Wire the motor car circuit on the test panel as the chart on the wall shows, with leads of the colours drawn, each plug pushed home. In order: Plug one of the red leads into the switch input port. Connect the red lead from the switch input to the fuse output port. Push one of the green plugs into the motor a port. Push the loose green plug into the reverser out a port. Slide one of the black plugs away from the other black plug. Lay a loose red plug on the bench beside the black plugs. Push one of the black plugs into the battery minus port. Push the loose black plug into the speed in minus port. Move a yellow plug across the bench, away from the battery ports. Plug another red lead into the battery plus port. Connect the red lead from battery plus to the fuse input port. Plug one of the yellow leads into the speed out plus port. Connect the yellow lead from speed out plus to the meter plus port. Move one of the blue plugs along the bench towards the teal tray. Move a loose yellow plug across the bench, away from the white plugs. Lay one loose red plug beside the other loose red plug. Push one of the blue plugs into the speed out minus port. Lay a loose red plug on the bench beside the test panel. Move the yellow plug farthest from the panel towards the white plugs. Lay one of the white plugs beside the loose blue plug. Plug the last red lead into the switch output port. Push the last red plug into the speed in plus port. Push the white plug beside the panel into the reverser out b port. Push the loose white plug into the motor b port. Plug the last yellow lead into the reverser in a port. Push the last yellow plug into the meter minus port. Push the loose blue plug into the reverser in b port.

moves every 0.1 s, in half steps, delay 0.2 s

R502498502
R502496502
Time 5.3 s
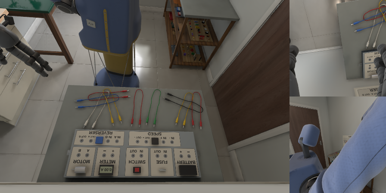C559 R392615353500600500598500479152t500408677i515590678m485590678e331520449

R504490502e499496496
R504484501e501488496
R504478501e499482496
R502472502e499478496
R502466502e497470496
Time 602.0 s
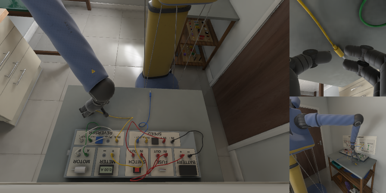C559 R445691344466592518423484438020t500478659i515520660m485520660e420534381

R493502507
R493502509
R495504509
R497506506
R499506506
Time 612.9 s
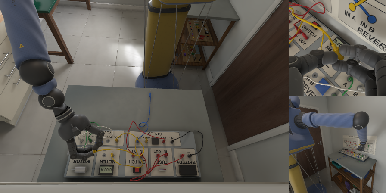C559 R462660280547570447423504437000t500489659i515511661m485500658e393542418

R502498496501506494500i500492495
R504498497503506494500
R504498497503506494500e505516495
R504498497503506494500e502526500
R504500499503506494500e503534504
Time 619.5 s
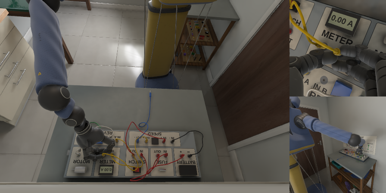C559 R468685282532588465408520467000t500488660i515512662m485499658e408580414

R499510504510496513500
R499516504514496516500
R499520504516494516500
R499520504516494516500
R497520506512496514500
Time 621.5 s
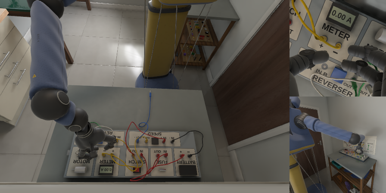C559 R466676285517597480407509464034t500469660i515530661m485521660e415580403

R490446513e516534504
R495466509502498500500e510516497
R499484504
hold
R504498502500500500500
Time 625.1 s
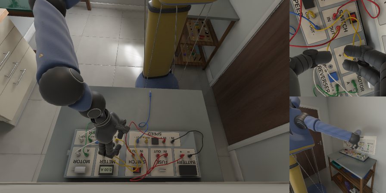C559 R488655289523596484469491405020t500478659i515520660m485520660e418579399

R546492516491450505500e510488483
R546492518491448505500e508486483
R548492520491446505500e509486481
R548492520492444503500e509486481
R548492522492444503500e510484481
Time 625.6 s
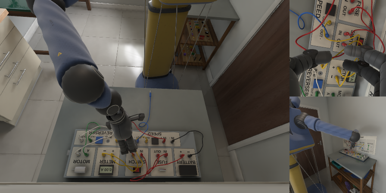C559 R501653293524596487518482403020t500478659i515520660m485520660e420575395

R545494524491444505500e510484483
R545494528491442505500e508484483
R543494530492442503500e506484483
R541494529492440503500e506482485
R538494531492440503500e508480485
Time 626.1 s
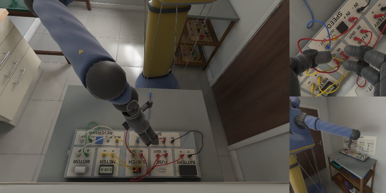C559 R513653299526596492567476429020t500478659i515520660m485520660e422570390

R540496535492438503500e508480485
R538498537492438501500e506482485
R534498537492440501500e506482487
R529496538492438501500e506480487
R527496540492440501500e506478487
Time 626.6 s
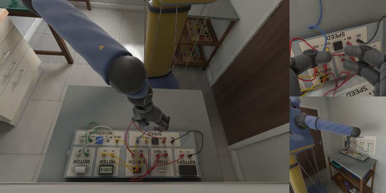C559 R523653309526597499595474481020t500478659i515520660m485520660e424565385

R527500542492440499500e506480487
R525498542494438499500e508478487
R521500541494440499500e508478487
R519500543494440497500e506478489
R514500544494440497500e504480488
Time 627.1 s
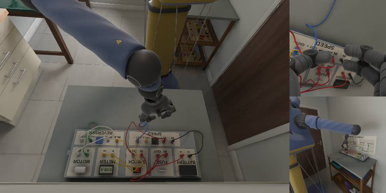C559 R530653319524597506589476539020t500478659i515520660m485520660e425558382

R510500544496442498500e506478489
R510500544496444498500e506478489
R509498541497446496500e505478491
R506500545499446496500e503482492
R505500543499448496500e503478490
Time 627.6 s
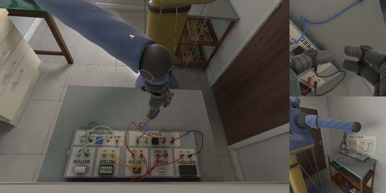C559 R533654331521597513553477582020t500478659i515520660m485520660e427552379

R503502543499448496500e503480492
R501498540499450494500e503480494
R499498540499452494500e503478494
R497500542501454494500e503482494
R497498540501456494500e503482494
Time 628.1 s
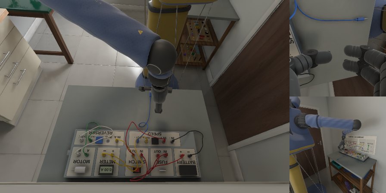C559 R533654341518596520511478597020t500478659i515520660m485520660e427546377

R495500538501458494500e503482494
R495498536501460494500e502482496
R495498536501462492500e502484496
R494496533501464492500e501484496
R492498531503466494500e501488496
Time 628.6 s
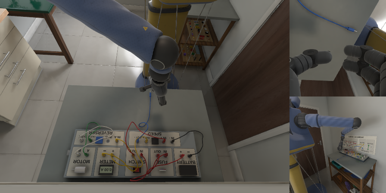C559 R531655353514595527465479591020t500478659i515520660m485520660e428540375

R492496529503468494500e502486496
R492496527503470494500e502486498
R492496527503472494500e502488498
R495498526503474494500e500490498
R495498524501478494500e500490498
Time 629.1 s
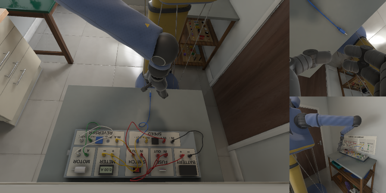C559 R529655361510594533437481575020t500478659i515520660m485520660e428535374

R493496521502480496500e500492500
R494494517502482496500e500490498
R496498518502484496500e500496500
R496496516501486496500e498496502
R498496512500488498500e500492500
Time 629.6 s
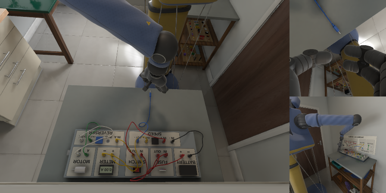C559 R527655366508593536423483561020t500478659i515520660m485520660e428532374

R498500512502492498500e500500498
R499494508502494498500
R499496504500496500500
R501498504
hold
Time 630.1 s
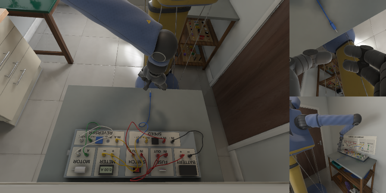C559 R525655369507592538417484553020t500478659i515520660m485520660e428531374

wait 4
R502498500
hold
R502498502
hold
hold
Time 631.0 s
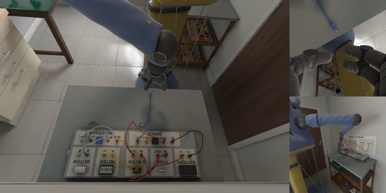C559 R526655368506592537417484553020t500478659i515520660m485520660e429531373

R502528502
R502560502
R501584504
R500596502e517548492
R499594504e517546492
R501584504e517544494
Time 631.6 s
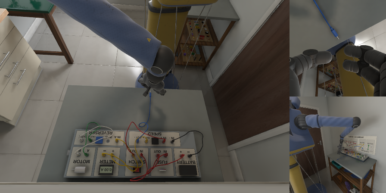C559 R526670368506592538417484553020t500478659i515520660m485520660e431538372

R499568504
R501552504
R501530504
hold
hold
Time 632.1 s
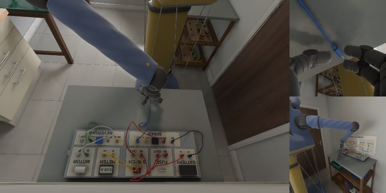C559 R526690369506592538417484553020t500478659i515520660m485520660e437549369

hold
hold
R503500504
R505502509
R505504511
R505504511
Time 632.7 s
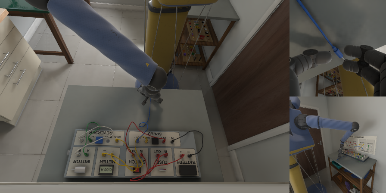C559 R526690369506592537417484553020t500478659i515520660m485520660e437550370

R505504511
R505504511
R507504511
R507502511
R505502511
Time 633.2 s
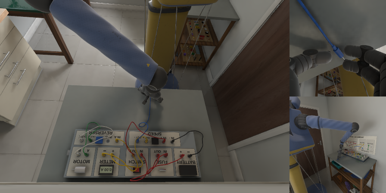C559 R527692371506592538417484553020t500478659i515520660m485520660e437551370

R505504511
R505506509
R503508506
R503508504
R503506504
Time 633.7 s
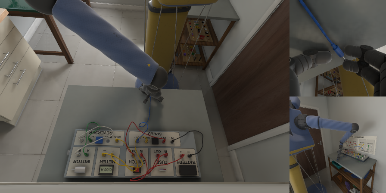C559 R528694374506592538417484553020t500478659i515520660m485520660e438553370

R503506506
R502496502
R500496502
hold
hold
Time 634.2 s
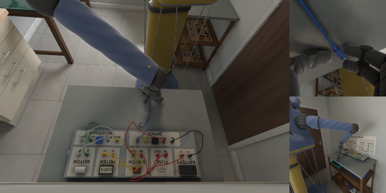C559 R528696374506593537417484553020t500478658i515520660m485520660e438554370

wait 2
Rt500502500i500499500m500499500
Rt500505500i500495500m500496500
Rt500505500
Rt500504500i500495500m500496500
R502498502t500503500i500495500m500495500
Rt500503500i500495500
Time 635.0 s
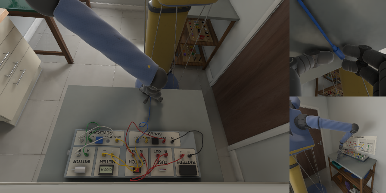C559 R528696374506592537417484553012t500482659i515517660m485518660e438554370

Rt500504500i500495500m500495500
Rt500504500i500496501m500495501
Rt500499499i500501500m500495500
Rt500501499i500499500m500500499
Rt500504497i500496498m500499498
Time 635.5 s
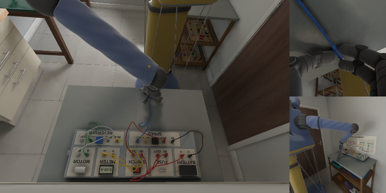C559 R528695374506593537417484553003t500486659i515512660m485511660e438554370

Rt500508496i500493497m500496497
Rt500510494i500491496m500494497
Rt500509495
Ri500490496
R502494502m500498500
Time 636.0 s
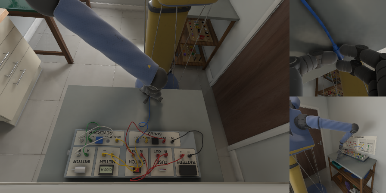C559 R528696374506593537417484553000t500488658i515512660m485506657e438554370

R502486502t500509495i500489495
R500476498t500507496i500490495m500500501
R501468496t500504498i500493497m500502502
R501462496t500503498m500503501
R502458498t500504498m500502501
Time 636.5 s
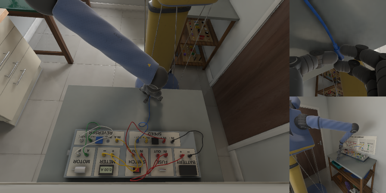C559 R528694374506593537417484553000t500489658i515513661m485503657e437552370

R502468500t500505497i500492496m500500499
R502484500t500506496m500499499
hold
R502498500i500491495m500499500
Rt500504498i500493497m500501502
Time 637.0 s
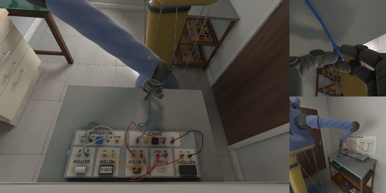C559 R528685373506593537417484553000t500488659i515512661m485505657e435548370

hold
R494492499m500501501
R475474489t500505497i500492496m500500499
R452456478495502505500t500506496i500491495m500499499
R435444471490508517500t500507496e468452516
